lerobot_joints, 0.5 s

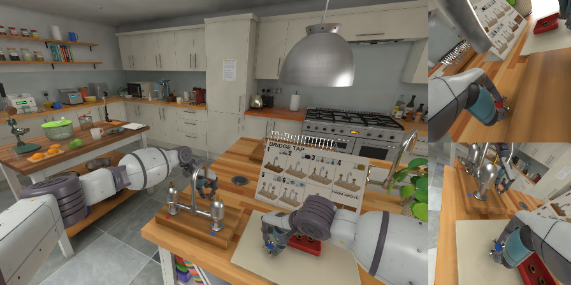R joints 90 35 -89 106 -124 53 -146, 681 39 40, 0 0 -100, 72 69 0, 8, tips 21 38 153, 23 77 155, 9 55 82. L joints 85 48 -73 65 99 -54 -39, 860 367 30, 0 0 -100, -69 72 0, 7, tips 21 -38 153, 24 -77 155, 9 -54 82. Torso joints 526. Base. Head 23 22. Camera 167 36 618, 85 36 -38, 39 -92 0
{"right_j1.pos": 89.9, "right_j2.pos": 35.4, "right_j3.pos": -88.6, "right_j4.pos": 105.5, "right_j5.pos": -124.4, "right_j6.pos": 53.5, "right_j7.pos": -146.3, "right_grip.pos": 6, "right_thumb_x.pos": 21.3, "right_thumb_y.pos": 37.7, "right_thumb_z.pos": 153.0, "right_index_x.pos": 23.5, "right_index_y.pos": 76.8, "right_index_z.pos": 154.9, "right_middle_x.pos": 8.8, "right_middle_y.pos": 54.5, "right_middle_z.pos": 81.9, "left_j1.pos": 84.8, "left_j2.pos": 48.3, "left_j3.pos": -73.1, "left_j4.pos": 65.1, "left_j5.pos": 99.3, "left_j6.pos": -53.9, "left_j7.pos": -39.0, "left_grip.pos": 5, "left_thumb_x.pos": 21.2, "left_thumb_y.pos": -38.3, "left_thumb_z.pos": 152.9, "left_index_x.pos": 24.3, "left_index_y.pos": -76.6, "left_index_z.pos": 154.8, "left_middle_x.pos": 8.8, "left_middle_y.pos": -54.0, "left_middle_z.pos": 81.8, "t1.pos": 525.6, "forward.pos": 0.0, "left.pos": 0.0, "turn_left.pos": 0.0, "pan.pos": 23.0, "tilt.pos": 22.1}

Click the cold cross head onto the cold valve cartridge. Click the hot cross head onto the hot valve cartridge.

{"right_j1.pos": 94.7, "right_j2.pos": 35.9, "right_j3.pos": -86.1, "right_j4.pos": 107.7, "right_j5.pos": -118.6, "right_j6.pos": 57.9, "right_j7.pos": -146.9, "right_grip.pos": 0, "right_thumb_x.pos": 23.4, "right_thumb_y.pos": 48.7, "right_thumb_z.pos": 150.0, "right_index_x.pos": 25.5, "right_index_y.pos": 65.8, "right_index_z.pos": 151.9, "right_middle_x.pos": 8.8, "right_middle_y.pos": 55.5, "right_middle_z.pos": 78.9, "left_j1.pos": 92.4, "left_j2.pos": 50.4, "left_j3.pos": -73.5, "left_j4.pos": 68.6, "left_j5.pos": 99.5, "left_j6.pos": -60.5, "left_j7.pos": -34.2, "left_grip.pos": 0, "left_thumb_x.pos": 23.4, "left_thumb_y.pos": -54.8, "left_thumb_z.pos": 148.2, "left_index_x.pos": 26.4, "left_index_y.pos": -60.9, "left_index_z.pos": 150.0, "left_middle_x.pos": 8.8, "left_middle_y.pos": -55.0, "left_middle_z.pos": 78.9, "t1.pos": 526.4, "forward.pos": 0.1, "left.pos": -0.1, "turn_left.pos": 0.0, "pan.pos": 22.9, "tilt.pos": 22.1}
